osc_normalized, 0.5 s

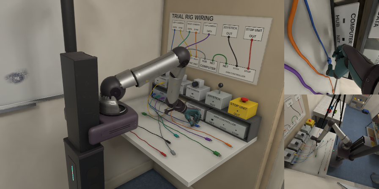R 619 -91 10, 14 -68 -72, 98 20 0, 15, tips 17 26 107, 17 68 107, 6 43 74, -10 41 66, -22 39 60. Base. Camera -447 -806 683, 60 71 -36, 77 -64 4

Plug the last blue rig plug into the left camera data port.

[0.001, -0.003, -0.041, 0.000, 0.000, 0.000, 0.66, 0.000, 0.000, 0.000, 0.000, 0.000, 0.000, 0.000, 0.000, 0.000, 0.000, 0.000, 0.000, 0.000, 0.000, 0.000, 0.000, 0.000, 0.000]
